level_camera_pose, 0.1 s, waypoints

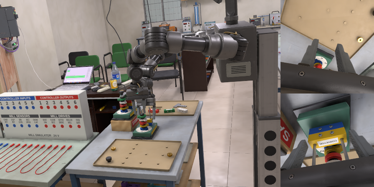R -40 662 1766, -9 95 -29, 95 -1 -31, 86. L -64 519 1483, 0 100 0, -100 0 1, 36. Base. Camera 746, -3 27 96, 99 12 0
R490665691491595471595499469086 L484630621500600500400500501036 B500500500

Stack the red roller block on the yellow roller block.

R490663693491595471595500469086
